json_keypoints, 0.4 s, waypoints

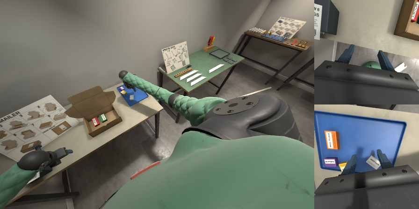R 903 -322 87, 8 -24 -97, -94 -33 0, 59. L 582 318 146, 37 0 -93, -1 -100 0, 70. Base. Camera 123 -43 844, 49 -38 -79, -60 -80 1
{"right": {"points": [893.3, -293.9, 203.3, 940.2, -309.4, 87.0, 865.4, -335.6, 87.3]}, "left": {"points": [537.4, 318.7, 257.1, 581.6, 273.6, 145.6, 582.2, 363.3, 145.6]}, "base": [0.0, 0.0, 0.000]}

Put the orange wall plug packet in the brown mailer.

{"right": {"points": [954.1, -316.0, 182.0, 995.3, -344.5, 66.0, 916.2, -349.6, 66.2]}, "left": {"points": [537.4, 318.8, 257.0, 581.7, 273.6, 145.5, 582.3, 363.3, 145.6]}, "base": [0.1, 0.0, 0.000]}
